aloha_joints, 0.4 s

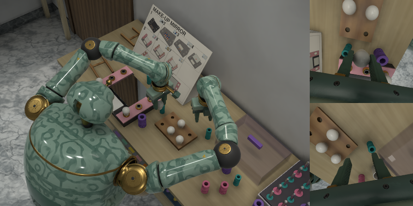R joints 133 46 -105 98 142 -110 40, 559 -244 140, 0 -1 -100, 71 -70 1, 46. L joints 132 3 -103 84 144 -98 3, 514 -48 126, 0 0 -100, -97 25 0, 34. Torso joints 150. Base. Camera -292 -646 1438, 48 37 -79, 61 -79 0
[2.301, 0.044, -1.792, 1.469, 2.520, -1.711, 0.046, 0.31, 2.327, 0.798, -1.839, 1.717, 2.487, -1.923, 0.706, 0.42, 0.150, 0.000, 0.000, 0.000]

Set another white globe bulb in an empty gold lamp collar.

[2.278, 0.260, -1.797, 1.506, 2.506, -1.788, -0.080, 0.28, 2.201, 0.851, -1.650, 1.996, 2.471, -1.995, 0.117, 0.42, 0.150, 0.000, 0.000, 0.000]
